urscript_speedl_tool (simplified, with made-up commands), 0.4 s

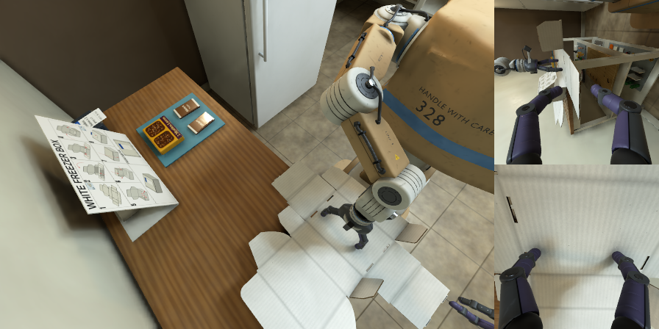R 235 736 135, -7 100 -6, 65 0 -76, 115, tips 0 -66 146, 0 66 147. L 506 732 -64, -74 31 60, 22 95 -22, 45, tips 0 31 146, 0 -30 147. Base. Camera 1574, -7 89 45, 100 8 0

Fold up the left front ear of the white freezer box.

right: speedl(in_tool([0.000, 0.000, 0.000, 0.00, 0.00, 0.00]), a=5)
right: rq_move(23)
right: set_thumb([0.000, 0.000, 0.000])
right: set_index([0.000, 0.000, 0.000])
left: speedl(in_tool([-0.009, -0.051, -0.010, -0.07, 0.14, 0.45]), a=5)
left: rq_move(132)
left: set_thumb([0.000, 0.013, 0.000])
left: set_index([0.000, -0.012, 0.000])
set_base([0.000, 0.000, 0.000])
